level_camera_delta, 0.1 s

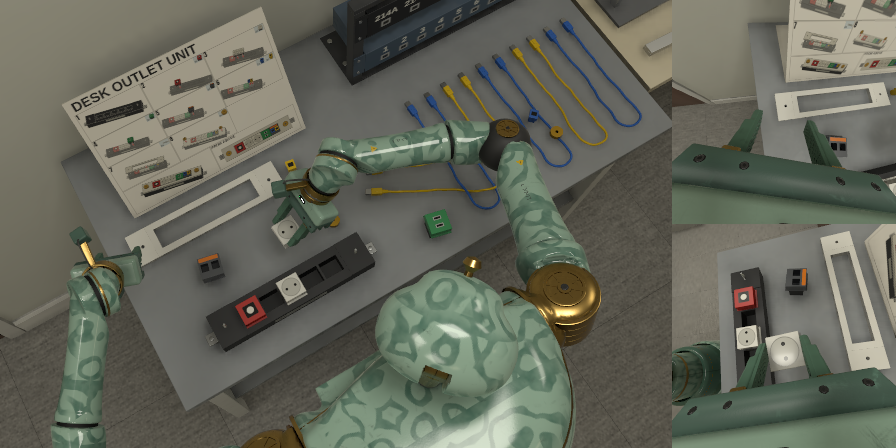R -102 1300 450, -48 82 -31, -55 0 83, 44. L -413 1271 388, -11 82 57, 98 0 18, 59. Base. Camera 1430, -1 94 33, 100 1 0

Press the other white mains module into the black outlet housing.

R486498449499503501486 L500500500 B500500500
